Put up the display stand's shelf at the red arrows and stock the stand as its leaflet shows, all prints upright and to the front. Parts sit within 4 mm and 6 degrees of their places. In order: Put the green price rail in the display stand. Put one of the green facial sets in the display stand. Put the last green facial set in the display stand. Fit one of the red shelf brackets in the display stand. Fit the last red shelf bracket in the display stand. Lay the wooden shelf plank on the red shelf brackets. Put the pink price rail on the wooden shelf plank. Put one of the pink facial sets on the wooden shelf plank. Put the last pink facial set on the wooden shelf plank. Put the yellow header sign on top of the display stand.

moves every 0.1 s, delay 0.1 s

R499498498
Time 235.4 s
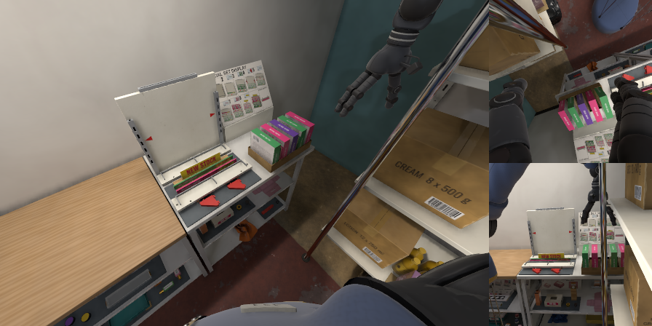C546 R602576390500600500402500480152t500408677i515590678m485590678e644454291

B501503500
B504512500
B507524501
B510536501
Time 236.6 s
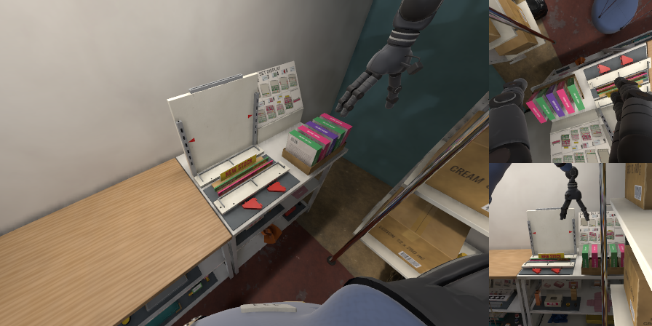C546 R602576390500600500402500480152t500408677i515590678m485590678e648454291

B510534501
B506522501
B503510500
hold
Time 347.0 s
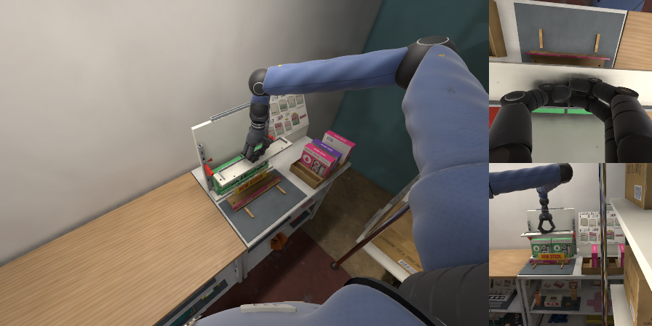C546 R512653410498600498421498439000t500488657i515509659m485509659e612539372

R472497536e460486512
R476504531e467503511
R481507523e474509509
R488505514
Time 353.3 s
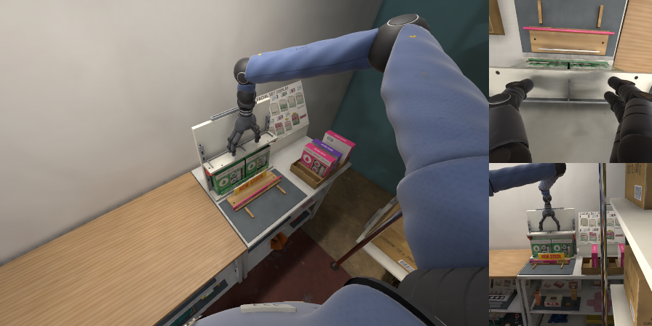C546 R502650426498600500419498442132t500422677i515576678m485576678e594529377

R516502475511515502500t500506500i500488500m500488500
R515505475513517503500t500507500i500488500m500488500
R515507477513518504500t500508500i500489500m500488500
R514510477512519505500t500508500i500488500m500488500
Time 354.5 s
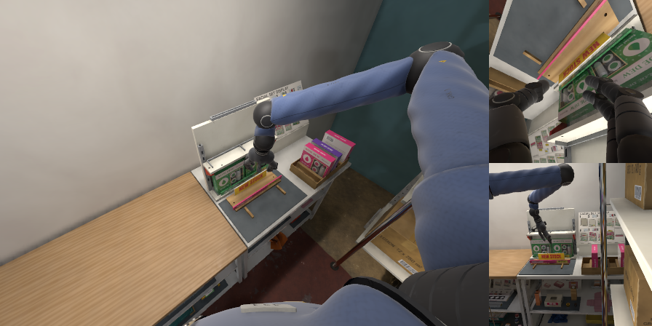C546 R519667404501594535404491526059t500451677i515534678m485533678e616542371

R503525494499522502500t500512500i500489500m500494500e485517508
R501525495498521500500t500513500i500494500m500495500e478515511
R499525496498520498500t500513500i500496500m500496500e473516512
R499526497497519496500t500513500
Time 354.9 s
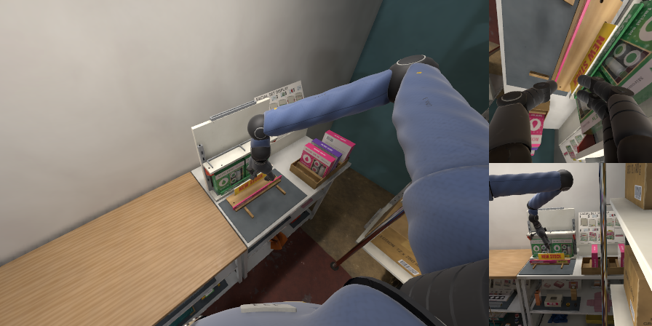C546 R520679401509594533418488556033t500466677i515521678m485523678e609550375

R499525498498517496500t500506498i500494499m500494499e462501514
R499525498500514497500t500504500i500499500m500499500e467501511
R499523499501510498500t500502500e479511506
R500526499500506499500
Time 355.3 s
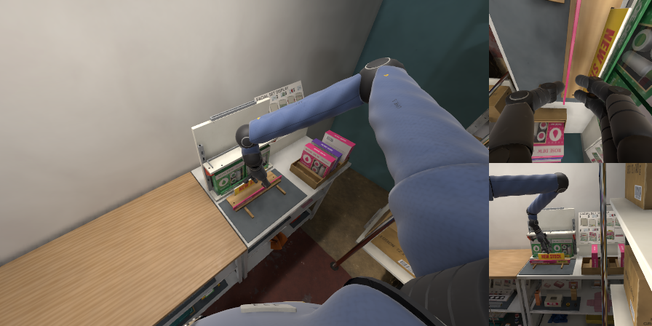C546 R521691401521594527435493576017t500478676i515517678m485518678e594553380

R499521500
R499515500
R498508499501500500500
R498502499
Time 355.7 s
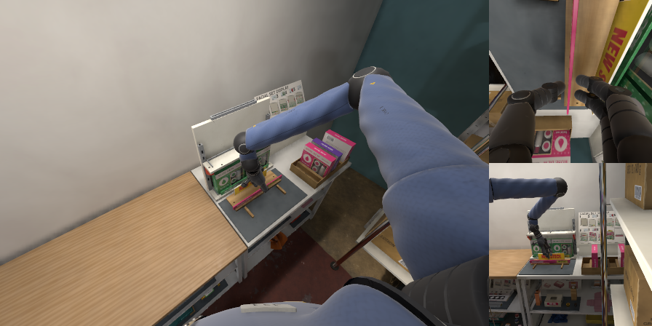C546 R521700401523594525439493579017t500479677i515519678m485519678e590559381

hold
hold
R499502498
R499506498
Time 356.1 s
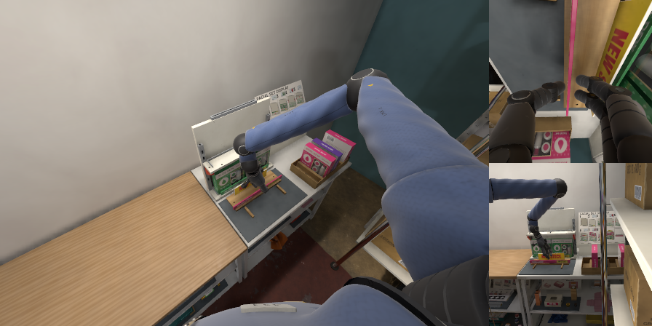C546 R521701401523594526439493579017t500479677i515519678m485519678e590560381

R498510498
R498512498
R498511498
R499509499
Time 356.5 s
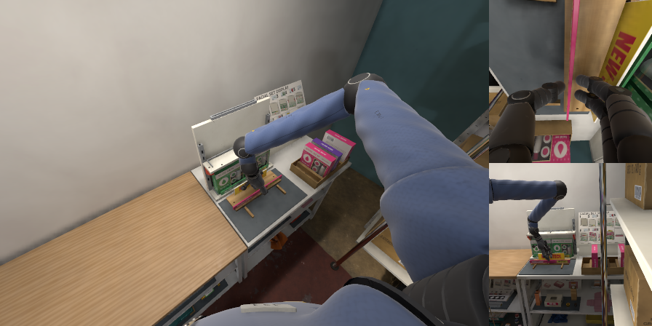C546 R521705401523594526439493579017t500479677i515519678m485519678e589563381

R499508498
R500507498
R500505499
R499503499
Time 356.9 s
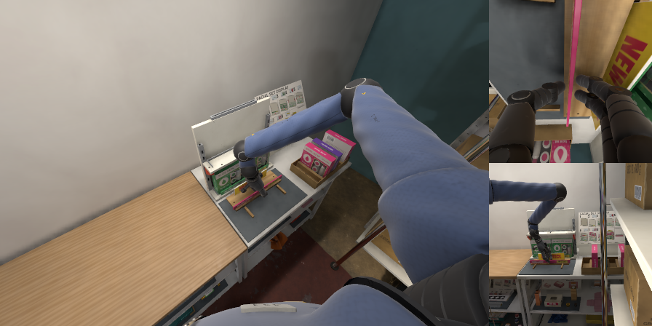C546 R520710401523594526439493579017t500479677i515519678m485519678e588566381

hold
hold
Rt500505500i500495500m500496500
Rm500495500
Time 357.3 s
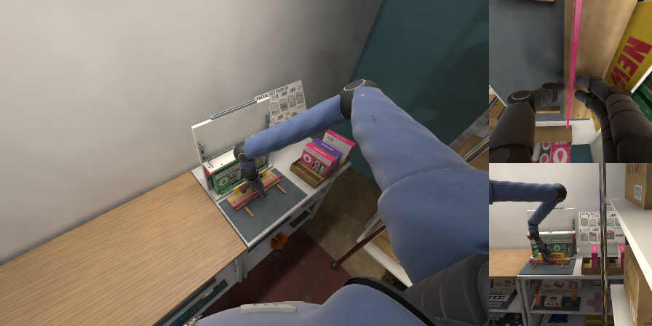C546 R520711401523594526439493579017t500479677i515519678m485519678e588567381

Rt500506500i500494500m500495500
Rt500506500i500494500m500495500
Rt500506500i500494500m500495500
Rt500501500i500499500m500498500
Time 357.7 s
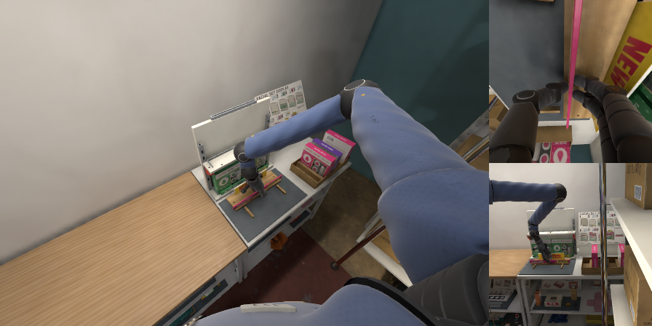C546 R520711401523594526439493579005t500486677i515513679m485513679e588567381

Rt500509496i500493497m500493497
Rt500517491i500486494m500487494
Rt500524487i500481491m500482491
hold
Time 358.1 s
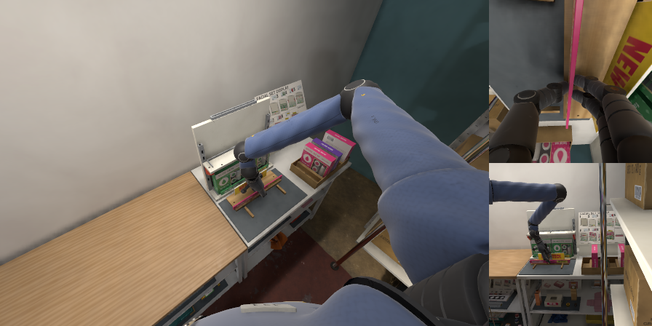C546 R520711401523594526439493579002t500488676i515511678m485512678e588567381

Rt500518491i500485493m500485494
Rt500516493i500487495m500487495
hold
Ri500487494
R499495499
R499491499e500492501
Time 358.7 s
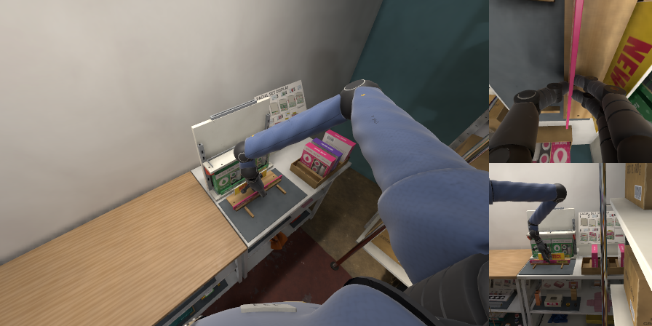C546 R520711401523594526439493579001t500488676i515511678m485512678e588567381

R499486498e501489501
R499481498
R500473498
R500464498
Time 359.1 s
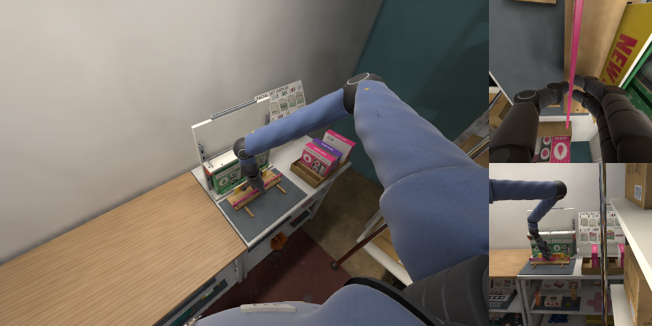C546 R520704400523594526439493579001t500488676i515511678m485512678e589562381

R500453498t500518492i500486494m500486494e509472498
R500444499499500499500t500520490i500484493m500484493
R500439499t500522489i500482492m500482492e509463497
R499438499t500523488i500481491e510460495
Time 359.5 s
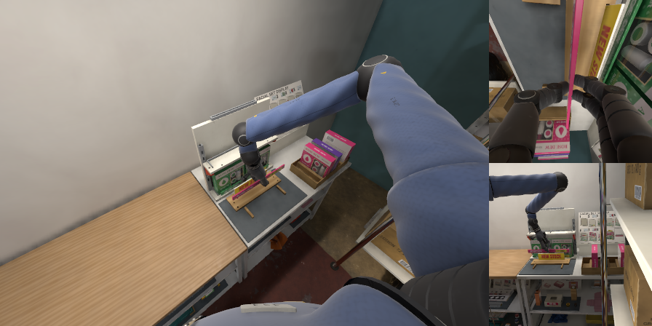C546 R521684400523594526439493579001t500488676i515511678m485512678e593551380

R497437502e509460494
R495438505e506464494
R489440513e497466496
R483447521e490465497
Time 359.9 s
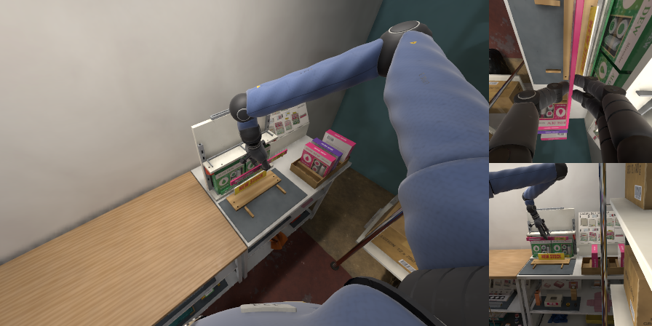C546 R519656402522594526439493579001t500488676i515511678m485512678e596533378

R474462532e470456499
R468478539e451449499
R469494536e451464500
R475506528e466494504
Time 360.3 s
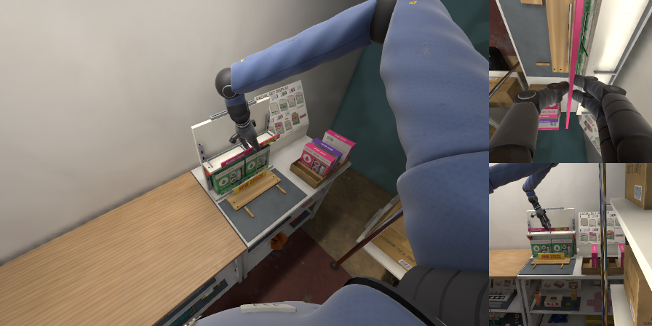C546 R508643417524594525439494579001t500488676i515511678m485512678e583513377

R486510518e484508505
R495509509
R498505502
Rt500521489i500483492m500483492
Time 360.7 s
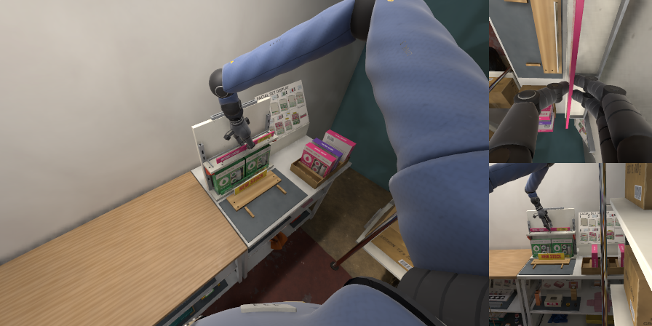C546 R503647424524594525439494579001t500488676i515511678m485512678e573512378

Rt500516492i500487494m500487494
hold
hold
hold
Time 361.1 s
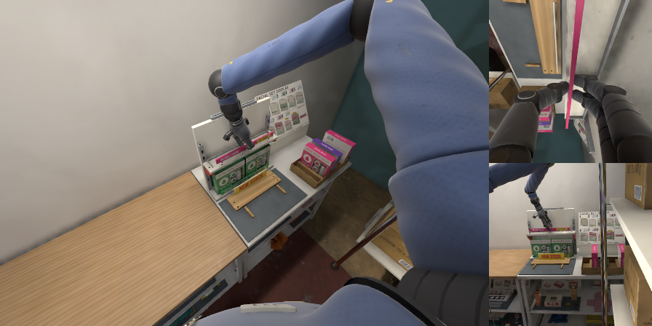C546 R503647424523594526439494579001t500488676i515511678m485512678e572512378

R500499499
R499501499
R498502498501499500500
R498503498
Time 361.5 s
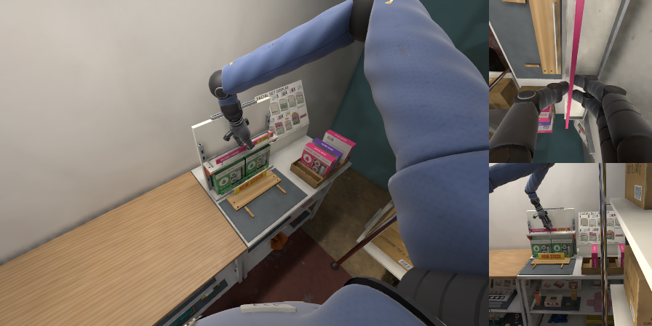C546 R503648424523594526439493579001t500488676i515511678m485512678e572513378

R498503499
R498504499
R499504498
R500504498
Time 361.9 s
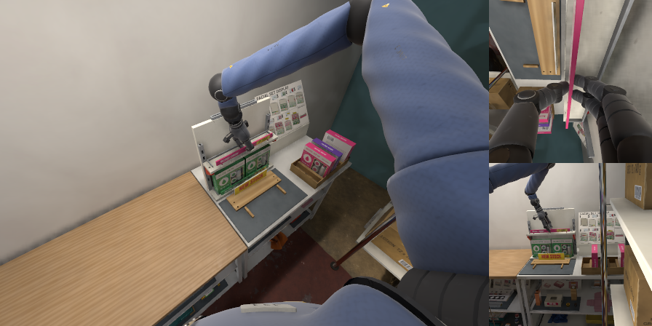C546 R502651424523594526439493579001t500488676i515511678m485512678e572514379

R499503498
R499503498
R499503498
R499503499
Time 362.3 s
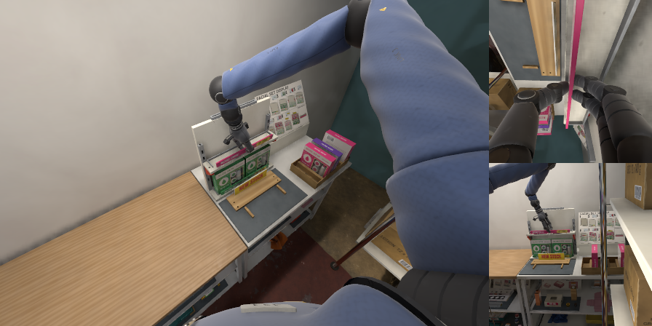C546 R502653424523594526439493579001t500488676i515511678m485512678e572516379

R499502499
R499498499t500520490i500484493m500484493
Rt500521490
R499499499i500483493
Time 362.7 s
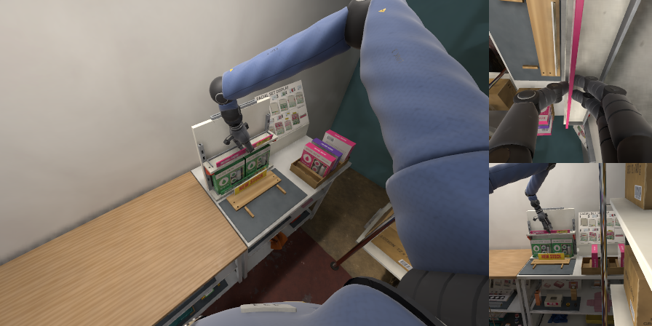C546 R502653425523594526439493579001t500488676i515511678m485511678e572516380

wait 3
Rt500518492i500486494m500486494
Rt500508497i500494498m500494498
Rt500499500i500501500m500501500
Rt500498500i500502500m500502500
Rt500497500i500503500m500503500
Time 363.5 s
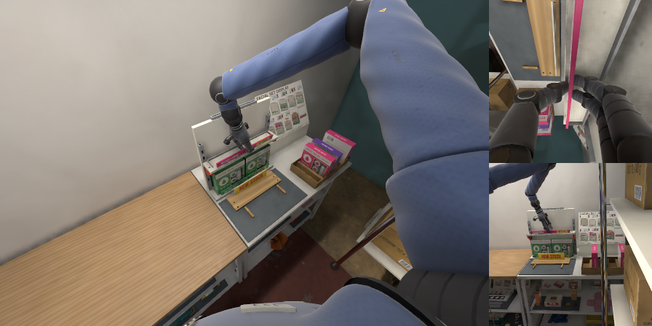C546 R502653424523594526439493579003t500487677i515512678m485512678e572516379

Rt500497500i500504500m500504500
Rt500495500i500506500m500505500
Ri500507501
Ri500506501
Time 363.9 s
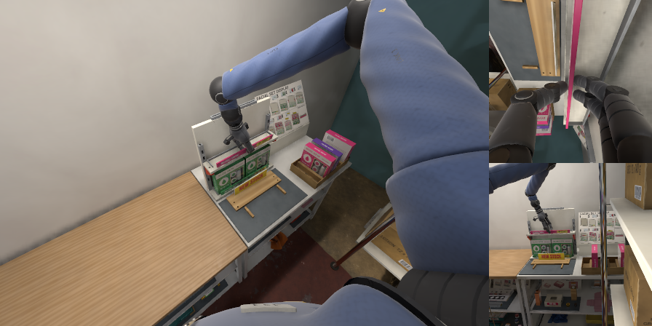C546 R502653424523594526439493579011t500483677i515515678m485516678e572516379

Ri500505501
hold
R499495498
R499490498
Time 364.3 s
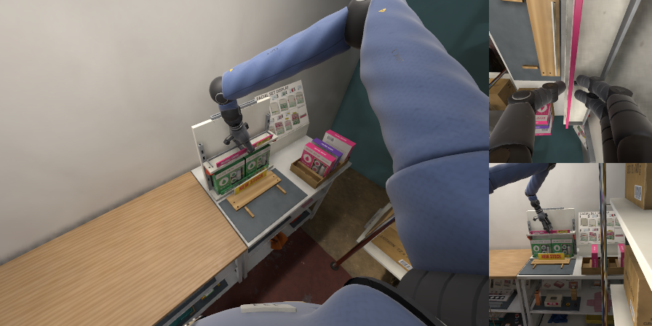C546 R502653424523594526439493579017t500480677i515520678m485519678e572516379

R500484498i500499500
R502478498i500497500
R510471497500497501500
R521465497501494502500t500497500i500501500m500503500e535478487
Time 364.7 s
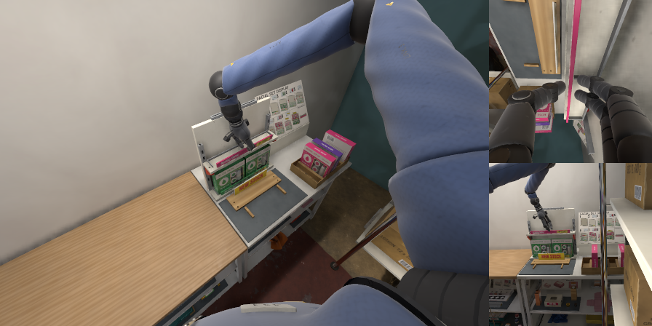C546 R503647424523594527438493579017t500480677i515520678m485519678e574513378

R530472498504491504500t500489500i500510500m500511500e547475482
R535483500508488506500t500484500i500516500m500516500e560485479
R536490501510486507500e571500477
R537494502511485506500e573509475
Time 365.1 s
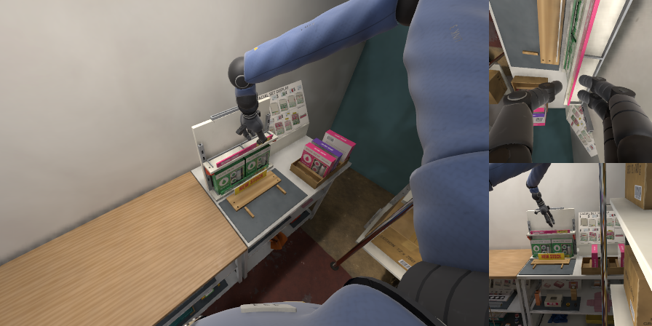C546 R515636424513593535429484569034t500471677i515527679m485527678e594503371

R538500503514484503500e570516474
R539504503516483500500e568519471
R540506504514482496500e562524471
R543508505511482490500e554525473
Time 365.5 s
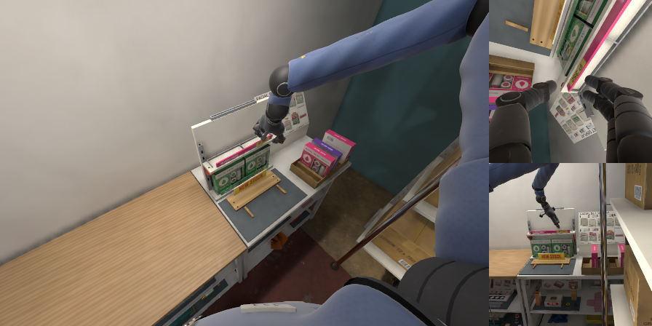C546 R531636427498584554416469545049t500464677i515535679m485535678e623507359

R547511507509481485500e551531473
R551512509505480480500e554546471
R555512510502479477500e553556469
R556512510500479476500e548556467
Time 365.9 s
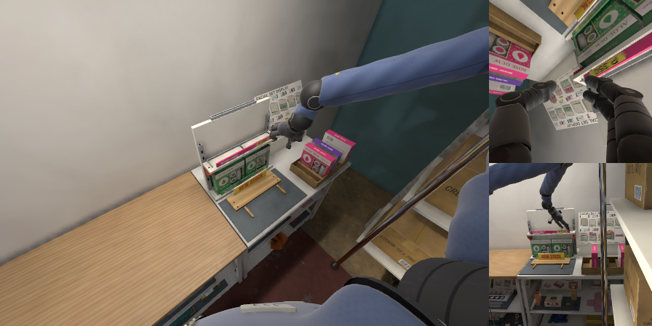C546 R552640431499577563402486515049t500464677i515535679m485535678e646521348

R556512510497479477500e537538469
R555512511490479480500e523514477
R553512513482479485500e513506486
R551515514474478491500e506517496
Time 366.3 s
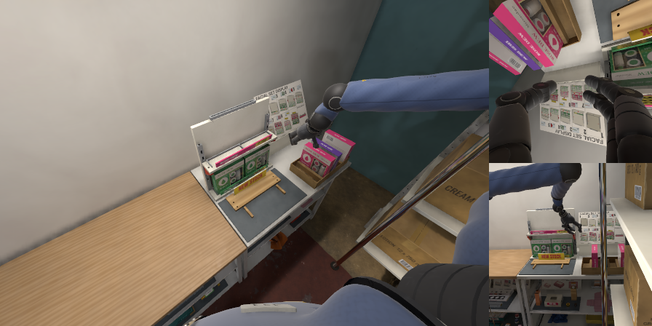C546 R577646436505581558403519482049t500464677i515535679m485535678e660536335

R550520514470478497500e497518506
R548526515473480503500
R541528515480485505500
R530526512489491503500
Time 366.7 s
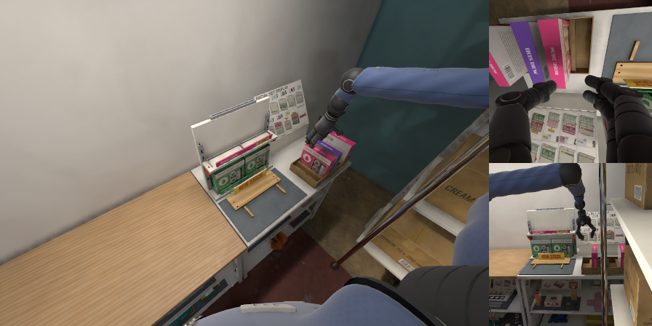C546 R599656442496598522416509446049t500463677i515535679m485535678e660541337

R519523507496495501500
R510515503
R505508501
hold
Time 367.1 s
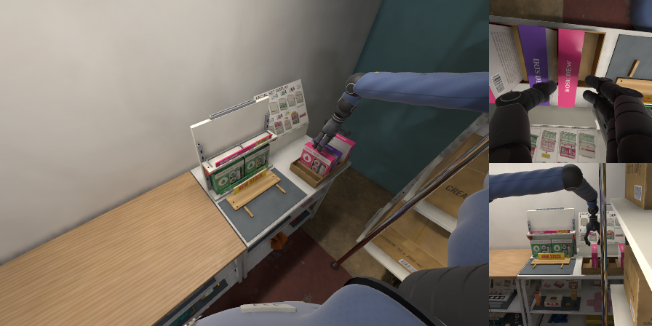C546 R609667445491599510422499437049t500463677i515535679m485535678e657544340

R499500499
hold
hold
R499502499
